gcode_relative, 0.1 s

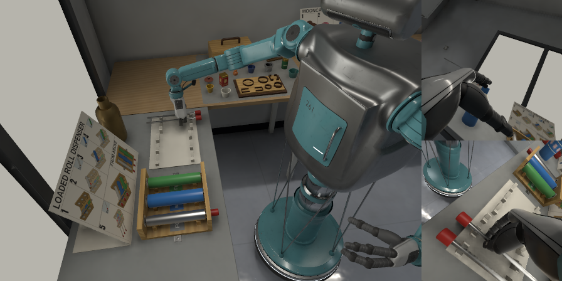R 438 -507 816, -11 -38 -92, 23 89 -39, 4, tips 15 37 125, 21 56 126, 4 57 125. L 268 320 1063, 61 -79 -7, -73 -53 -43, 96, tips 15 12 123, 21 -106 124, 4 -106 125. Base. Camera 650 472 1660, -24 -66 -71, -93 37 -4

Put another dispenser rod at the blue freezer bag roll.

T1 G91 G1 X-3.9 Y5.6 Z8.1 A0.0 B0.0 C0.0 S0.0
